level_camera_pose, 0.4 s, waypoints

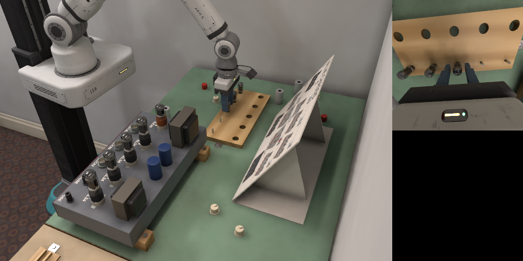R 68 750 1073, 0 100 0, -43 0 -90, 35. Base. Camera 795, -3 62 78, 100 6 0
R517688518500600500457500410035 B500500500

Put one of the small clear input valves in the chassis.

R517688518500600500457500410000
